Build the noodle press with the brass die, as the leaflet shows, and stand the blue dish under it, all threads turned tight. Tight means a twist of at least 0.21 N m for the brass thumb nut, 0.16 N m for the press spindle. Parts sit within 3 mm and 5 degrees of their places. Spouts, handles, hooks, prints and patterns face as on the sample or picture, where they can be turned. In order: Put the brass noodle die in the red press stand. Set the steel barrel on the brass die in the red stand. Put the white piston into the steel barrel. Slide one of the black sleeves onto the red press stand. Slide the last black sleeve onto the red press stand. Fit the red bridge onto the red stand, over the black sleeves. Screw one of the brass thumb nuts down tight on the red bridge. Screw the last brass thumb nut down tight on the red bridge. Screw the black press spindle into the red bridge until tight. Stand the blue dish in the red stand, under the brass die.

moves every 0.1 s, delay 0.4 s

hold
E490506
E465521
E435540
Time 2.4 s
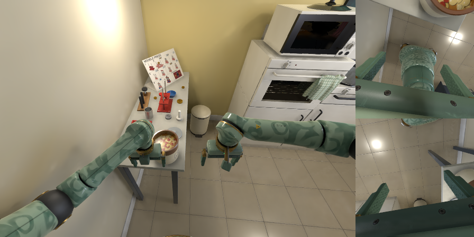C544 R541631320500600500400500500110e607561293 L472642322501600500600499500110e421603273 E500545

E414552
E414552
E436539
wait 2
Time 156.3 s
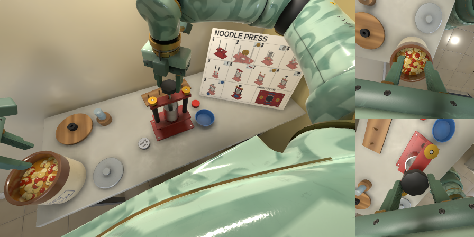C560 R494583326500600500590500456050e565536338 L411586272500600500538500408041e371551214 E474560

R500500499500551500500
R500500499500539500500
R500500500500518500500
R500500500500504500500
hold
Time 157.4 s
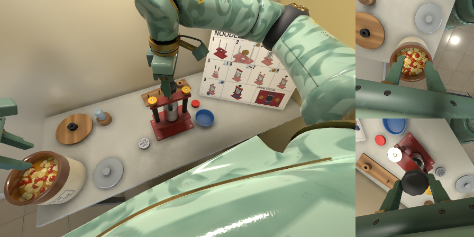C560 R494583326501600500487500401050e563545338 L411586272500600500538500408041e371551214 E474560

R500499499500467501500
R500500500500453501500
R501500500500449500500
R501499500500450500500
R500499500500449500500
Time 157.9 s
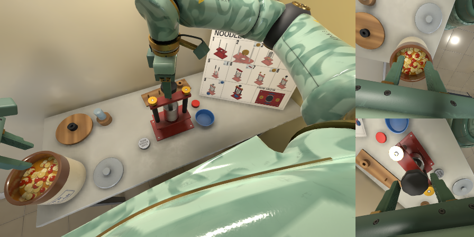C560 R494583326500600500501500400060e563545338 L411586272500600500538500408041e371551214 E474560

R500499500500449500500
R500499500500449500500
R500500499500450500500
R500500499500450501500
R500499500499448501500
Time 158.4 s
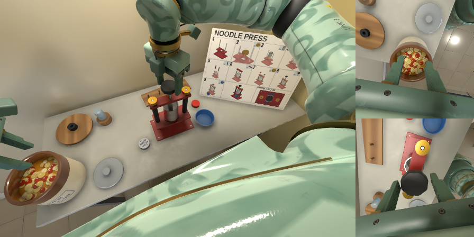C560 R494583326500600500584500445060e565537338 L411586272500600500538500408041e371551214 E474560

R501499500499449500500
R501500500500450500500
R500500500500449500500
R500499499500449500500
R500499499500449501500
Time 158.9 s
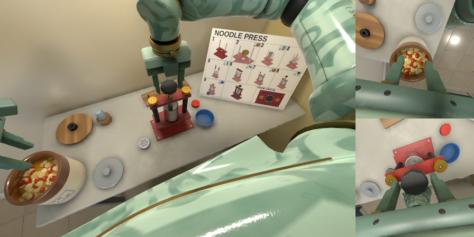C560 R494583326500600500595500530060e565531338 L411586272500600500538500408041e371551214 E474560

R500499500500449501500
R501499500500449500500
R500500500499450500500
R500500499499450500500
R500499499500449500500
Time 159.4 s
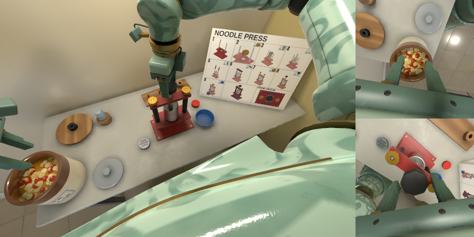C560 R494583326500600500518500598060e565525337 L411586272500600500538500408041e371551214 E474560

R500499500500449500500
R501500500500449500500
R501499500500449501500
R500499499499449500500
R500499499499450500500
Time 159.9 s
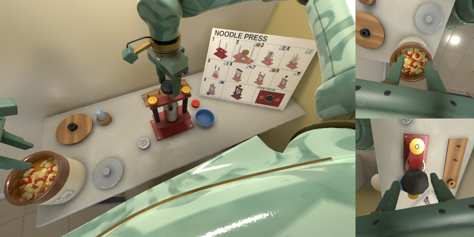C560 R494583326500600500429500570060e565520337 L411586272500600500538500408041e371551214 E474560

R500500500500450500500
R501500500500449500500
R501500500500461500500
R500499500500481500500
hold
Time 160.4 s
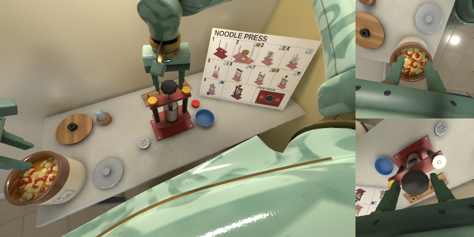C560 R494583326500600499401500490060e565516336 L411586272500600500538500408041e371551214 E474560

hold
R500500499500501500460
R500500499500501500460
R501500499500500500460
R501500500500500500490
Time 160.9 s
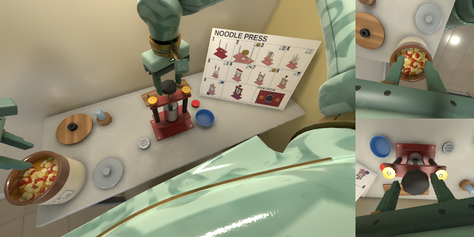C560 R494583326500600500421500438060e564514335 L411586272500600500538500408041e371551214 E474560

R501500500500504500490
R501500500500522500490
R501500500500541500500
R501500500500549500500
R501500500500552500500
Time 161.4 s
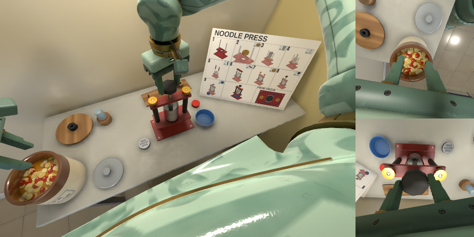C560 R494583326500600500421500439050e564514335 L411586272500600500538500408041e371551214 E474560

R501500500500552499500
R501500500500551499500
R502500500500551499500
R502500500500552499500
R502500500500551499500
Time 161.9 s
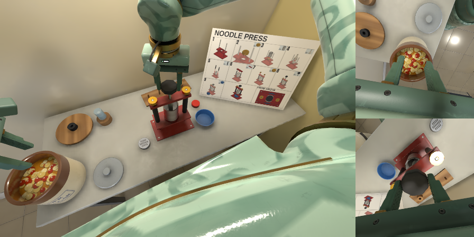C560 R494583326500600499401500516050e565517336 L411586272500600500538500408041e371551214 E474560

R502500500500551499500
R502500500500552499500
R502500500500551499500
R502500500500551499500
R502500500500552499500
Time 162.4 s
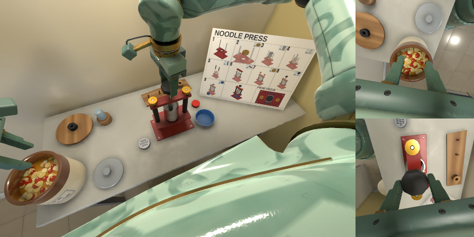C560 R494583326499600500458500591050e566521337 L411586272500600500538500408041e371551214 E474560

R502500500500551499500
R502500500500551499500
R501500499500551499500
R501500499500552499500
R501500499499551499500
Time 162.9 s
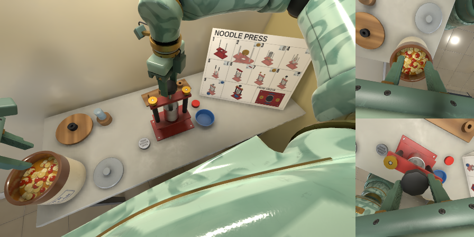C560 R494583326499600500543500590050e566526338 L411586272500600500538500408041e371551214 E474560

R501500499499551499500
R501500499500552499500
R501500499500551499500
R501500499500550499500
R501500499500551499500
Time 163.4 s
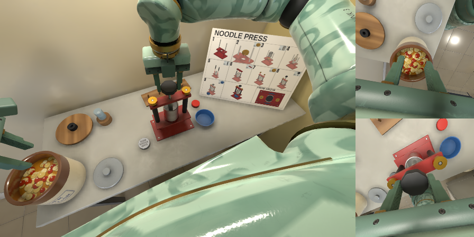C560 R494584326499600500600501504050e565532338 L411586272500600500538500408041e371551214 E474560

R501500499500551499500
R501499499499551500500
R501499499499551500500
R501499499500547500500
R500499499500529500500
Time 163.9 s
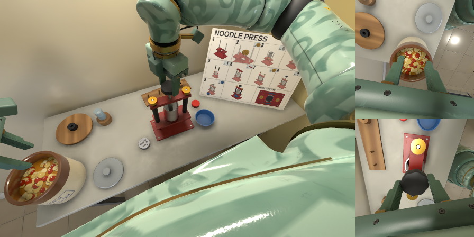C560 R494584326500600501566501425050e565538338 L411586272500600500538500408041e371551214 E474560

R500499500499510500500
hold
hold
R501499500500500500510
hold
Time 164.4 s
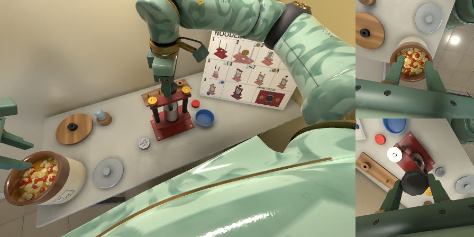C560 R494584326500600500488500401050e563544338 L411586272500600500538500408041e371551214 E474560

hold
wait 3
R500500499500496500500
R500500499500478500500
R500500499499459500500
R500499500500451500500
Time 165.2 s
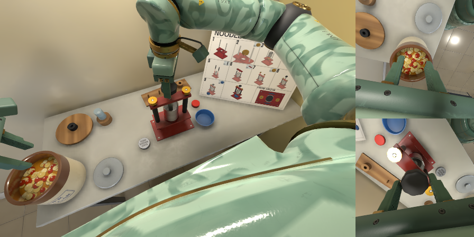C560 R494584326500600500487500401055e564545338 L411586272500600500538500408041e371551214 E474560

R501499500500449500500e501490500
R501499499500449500500
R500500500500450501500
R500500500500450500500
R500499500500449500500
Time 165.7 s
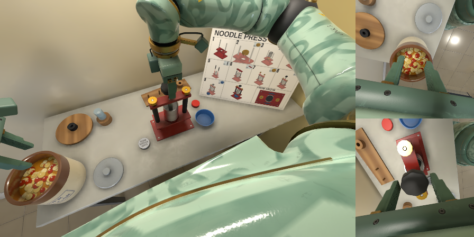C560 R494584326500600500539500408060e564540338 L411586272500600500538500408041e371551214 E474560

R500499499499449500500
R500499499500449500500
R500500500500450501500
R501500500499449501500
R501499500500449500500
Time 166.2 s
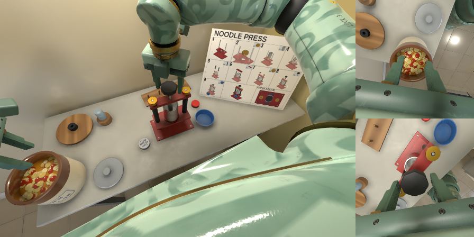C560 R494584326500600500598500481060e565535338 L411586272500600500538500408041e371551214 E474560

R500499500500450500500
R500499499500449500500
R500500499500449500500
R500500500500449500500
R501499500499449500500
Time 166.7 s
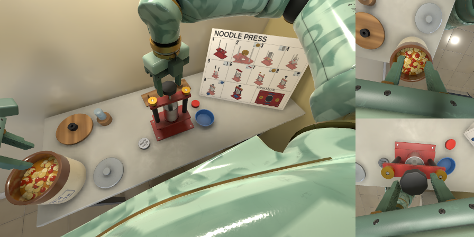C560 R494584326500600500570500571060e565529338 L411586272500600500538500408041e371551214 E474560

R501499499499450501500
R500499500500450501500
R500500500500450500500
R500499500500449500500
R500499499499449500500
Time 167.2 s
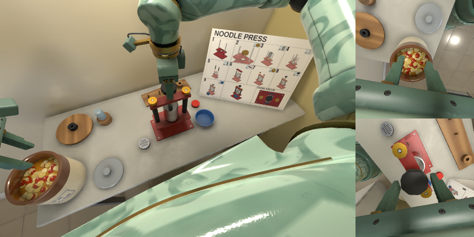C560 R494584326500600500489500599060e565523337 L411586272500600500538500408041e371551214 E474560

R500500499500449500500
R501500500500449500500
R501499500500449500500
R500499500499450500500
R500500499499452500500
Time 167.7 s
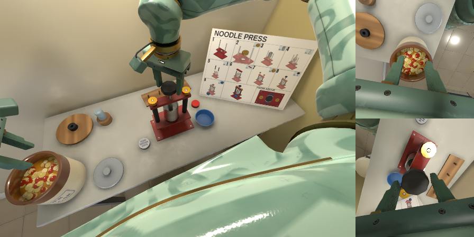C560 R494584326500600500407500538060e565519336 L411586272500600500538500408041e371551214 E474560

R500500499500471500500
hold
R501499500500499500500
hold
hold
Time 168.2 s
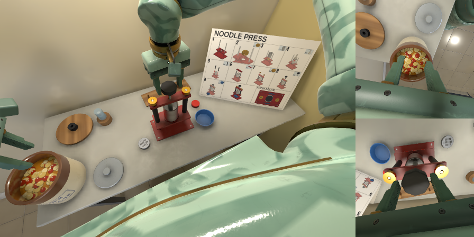C560 R494584326500600499416500445060e564515336 L411586272500600500538500408041e371551214 E474560

R500500500500500500460
R500500500500500500460
R501500500500501500460
R501500500501501500490
R501500500501504500490
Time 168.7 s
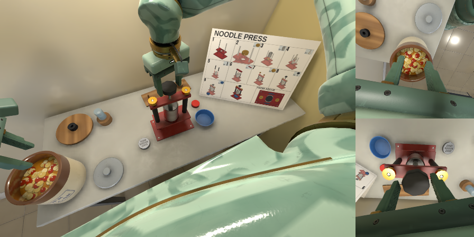C560 R494584326500600500421500439060e564515336 L411586272500600500538500408041e371551214 E474560

R501500500500523500490
R501500500500543499500
R501500500500552499500
R501500500500554499500
R501500500500554499500
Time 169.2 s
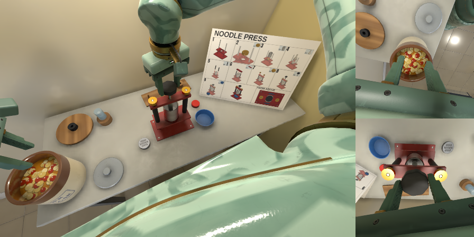C560 R494584326500600500420500439050e564515336 L411586272500600500538500408041e371551214 E474560

R502500500500554499500
R502500500500553499500
R502500500500553499500
R502500500500554499500
R502500500500554499500
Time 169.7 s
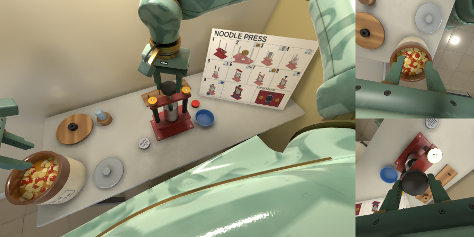C560 R494584326499600499405499530050e565519337 L411586272500600500538500408041e371551214 E474560

R502500500500554499500
R502500500500554499500
R502500500500554499500
R502500500500553499500
R502500499500554499500
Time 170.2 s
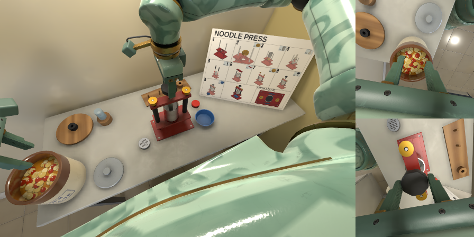C560 R494585326499600500477500597050e566524337 L411586272500600500538500408041e371551214 E474560

R502500499500554499500
R502500499500555499500
R502500499500555499500
R501500499500553499500
R501500499500553499500
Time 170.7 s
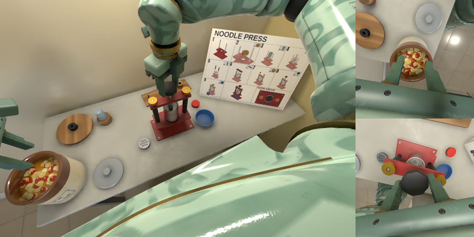C560 R494585326499600501564500577050e566529338 L411586272500600500538500408041e371551214 E474560

R501500499500553500500
R501500499500553500500
R501500499499554500500
R501500499499554500500
R501500499500554499500
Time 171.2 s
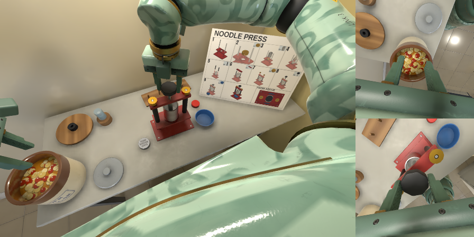C560 R494585326500600501596500474050e565535338 L411586272500600500538500408041e371551214 E474560

R500500499500551499500
R500500499500533500490
R500500500500513500490
R501500500499504500490
hold
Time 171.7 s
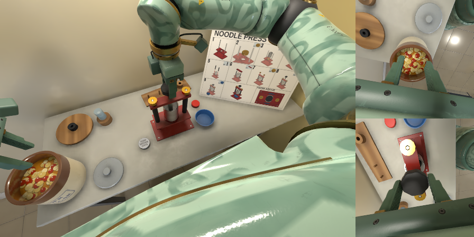C560 R494585326500600501529501404052e564542338 L411586272500600500538500408041e371551214 E474560

hold
hold
hold
R501500499500502500518
hold
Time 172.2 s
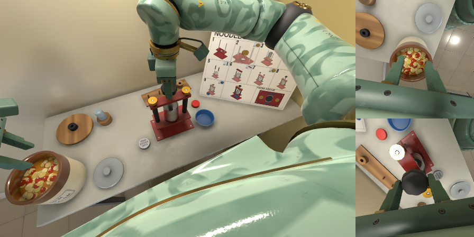C560 R494585326500600500501500400050e564544338 L411586272500600500538500408041e371551214 E474560

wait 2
R500492500499501500500
R500480500
R505474502498501500500
R513477505497502500500
R522490510496503500500
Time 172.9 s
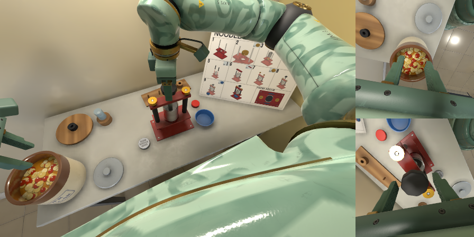C560 R494585326500600500500500400068e564545338 L411586272500600500538500408041e371551214 E474560

R532506514495504500500
R537519516495505500500
R538526516495505500500
R537529516494505500500
R535531516494505501500
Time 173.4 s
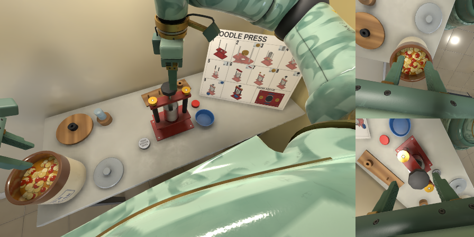C560 R500575329500600496496496400068e569539338 L411586272500600500538500408041e371551214 E474560

R533533515494505501500
R531536513495505500500
R526539511495505501500
R522542509495505501500
R516545507495504501500
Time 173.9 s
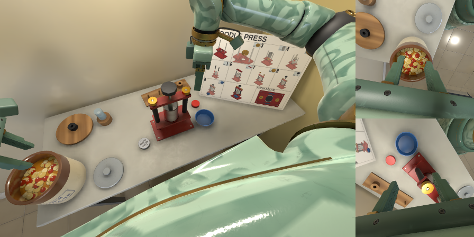C560 R520590338498599484487484402068e590546330 L411586272500600500538500408041e371551214 E474560

R511547504495505501500
R506543502496504501500
R502535500498502501500
R500527499
R500518499
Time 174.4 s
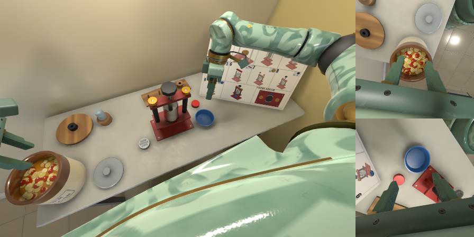C560 R533613344494596474479473406068e599554323 L411586272500600500538500408041e371551214 E474560

R500510500
R500504500
hold
hold
hold
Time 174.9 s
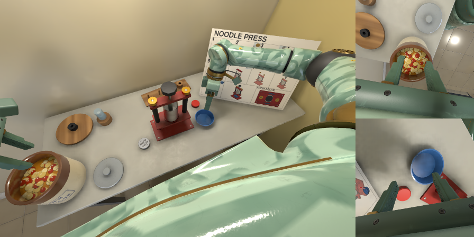C560 R535630345492595470476469408068e597561322 L411586272500600500538500408041e371551214 E474560

hold
R501510497500500500460
R501521495500501500460
R499523494500501500460
R499519494500500500490
R500511496
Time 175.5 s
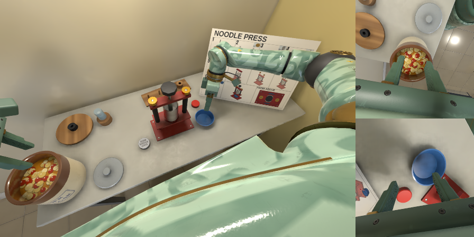C560 R535632345492595470476469408068e597562321 L411586272500600500538500408041e371551214 E474560

hold
hold
R500499499500500500474
hold
R500500500
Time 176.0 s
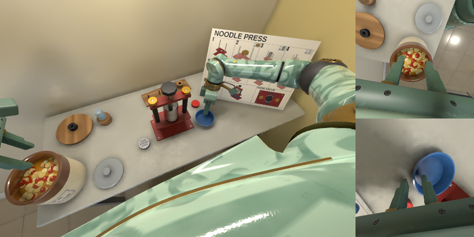C560 R535642342492595470475469408026e596566320 L411586272500600500538500408041e371551214 E474560

hold
R500497500
R500486500
R500471500
R500458500
R500451499
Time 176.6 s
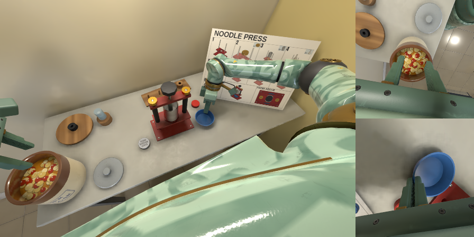C560 R535642342492595470475469408003e596566320 L411586272500600500538500408041e371551214 E474560

R500448500
R500448500
R500448500499498500500
R498448500499497500500
R493450502500495500500
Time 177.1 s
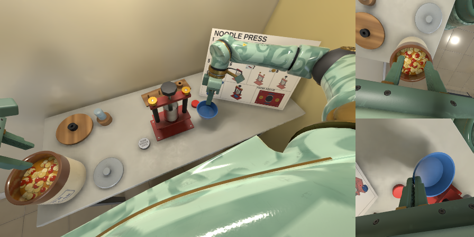C560 R535622342492595471475470408003e599559321 L411586272500600500538500408041e371551214 E474560

R486451504500493500500
R477456507499493500500
R470462510500493500500
R463468511500493500500
R458474512500493500500
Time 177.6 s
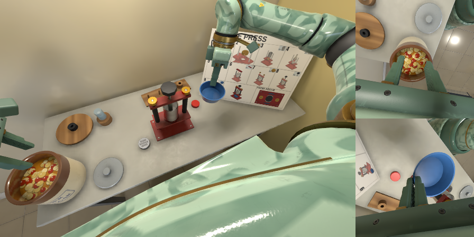C560 R532593343494595470481470407003e600548324 L411586272500600500538500408041e371551214 E474560

R455481514501493500500
R454487514501493500500
R453494514500493501500
R452503515501494501500
R458517513501494501500
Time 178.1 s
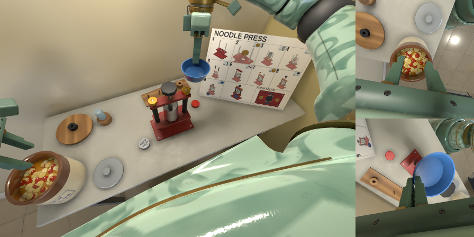C560 R513575349498595469494469405003e580539335 L411586272500600500538500408041e371551214 E474560

R467531510501493501500
R479543507501493501500
R490549504501495501500
R497552501500497501500
R500553499500499500500
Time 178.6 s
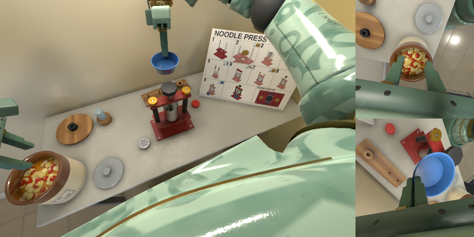C560 R488577356502595469506469405003e552534339 L411586272500600500538500408041e372551214 E474560

R501552500
R501552499
R500547499
R501542499
R500531500
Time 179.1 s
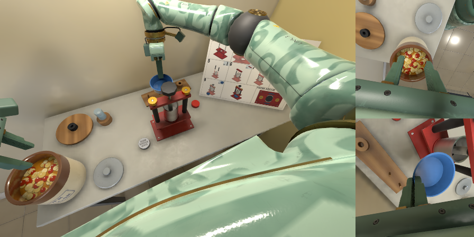C560 R484605358504595469512469406003e543548337 L411586272500600500538500408041e371551214 E474560

R500522500
R501520498
R503521495
R509517488
R514511479
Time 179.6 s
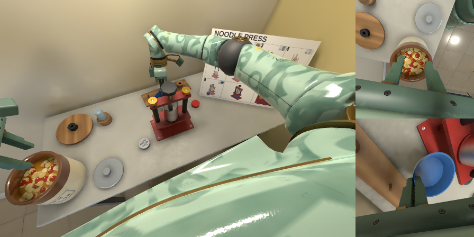C560 R484627358504595470512469406003e539560332 L411586272500600500538500408041e371551214 E474560

R517506476
R515502479
R509500487
R503499495499500500500
R500499499
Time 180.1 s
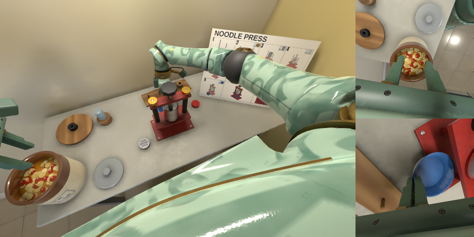C560 R488637351504595470512470405003e544566331 L411586272500600500538500408041e371551214 E474560

hold
hold
hold
R501502494
R502505488501500500500
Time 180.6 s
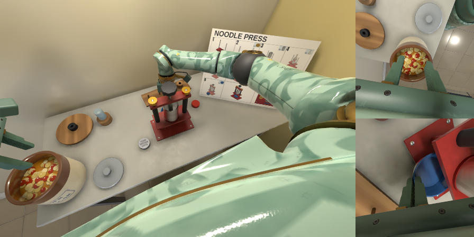C560 R491637347504595470512469406003e552568331 L411586272500600500538500408041e371551214 E474560

R502506490
R501506496
R500504499
R500501499
R500500499500500500500
hold
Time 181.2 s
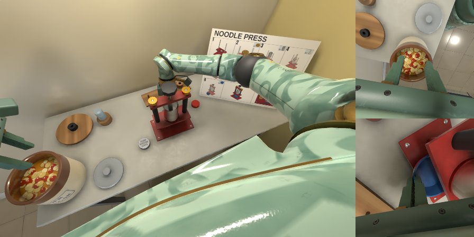C560 R492639344504596471512471405003e554570330 L411586272500600500538500408041e371551214 E474560

R500501500500500500527
hold
hold
hold
R501498500
R500493502
